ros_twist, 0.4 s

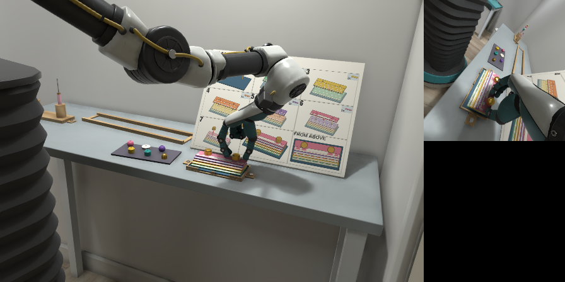R 516 -312 45, 1 0 -100, -21 98 0, 33, tips 15 23 125, 24 71 125, 6 71 125, -10 40 66, -21 39 59. Base. Camera -175 -749 390, 75 56 -36, 61 -79 4

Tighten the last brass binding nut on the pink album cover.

twist: {linear: {x: -0.005, y: -0.002, z: 0.000}, angular: {x: 0.01, y: 0.00, z: -0.03}}
gripper: {position: 0.023}
thumb: {thumb_x: 0.000, thumb_y: 0.016, thumb_z: 0.001}
index: {index_x: 0.000, index_y: -0.013, index_z: 0.000}
middle: {middle_x: 0.000, middle_y: -0.012, middle_z: 0.000}
ring: {ring_x: 0.000, ring_y: 0.000, ring_z: 0.000}
little: {little_x: 0.000, little_y: 0.000, little_z: 0.000}
cmd_vel: {linear: {x: 0.000, y: 0.000}, angular: {z: 0.000}}
